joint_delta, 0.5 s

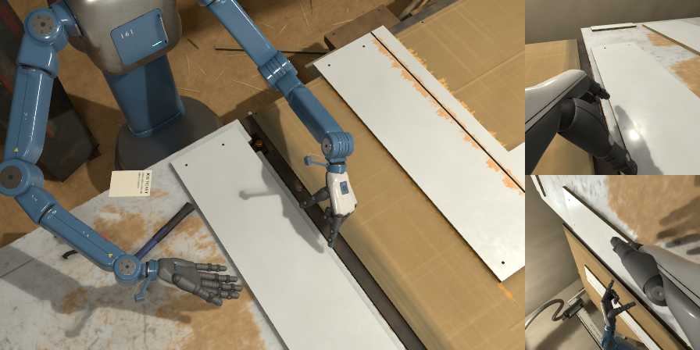R joints 64 42 -76 68 -23 37 -113, 941 -158 211, 23 90 36, 44 24 -87, 42, tips 79 148 105, 38 204 138, 6 218 145, -25 206 138, -57 175 121. L joints 42 17 -15 70 47 -66 18, 944 190 71, -1 -54 -84, -100 0 1, 100, tips 21 16 175, 22 -148 176, 9 -62 106, -14 -57 94, -30 -55 85. Torso joints 380. Camera 1475 -268 1768, -41 21 -89, 53 85 -5

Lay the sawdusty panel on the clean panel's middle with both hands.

R517502489535486469531499t500500500i500500500m500499500r500500500l500500500 L504549507514507470473482t500486502i500511501m500500500r500500500l500500500
